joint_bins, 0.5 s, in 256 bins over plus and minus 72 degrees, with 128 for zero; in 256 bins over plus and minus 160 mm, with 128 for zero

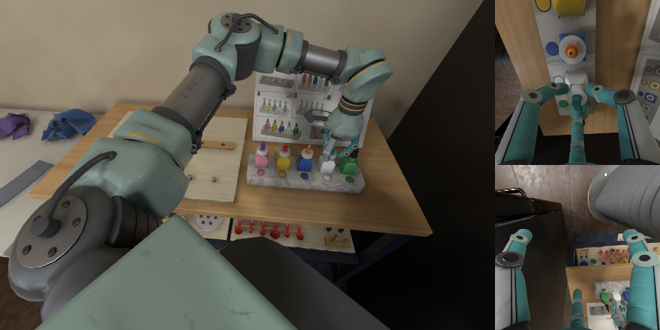R joints 155 48 -138 130 -80 88 123, 335 -255 1122, 0 0 -100, 0 100 0, 142, tips 0 -82 147, 71 41 147, -71 41 147. L joints 103 25 -110 82 -104 93 86, 567 140 973, 0 0 -100, 49 87 0, 31, tips 0 23 147, 20 -12 147, -21 -12 147. Torso joints 370. Base. Head 41 49. Camera 85 50 1402, 50 43 -75, 65 -76 0

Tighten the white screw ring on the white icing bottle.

128 128 128 128 128 128 128 255 128 128 128 128 128 128 128 128 128 129 127 125 128 131 126 82 23 128 120 124 118 134 122 138 133 123 128 128 128 128 128 128
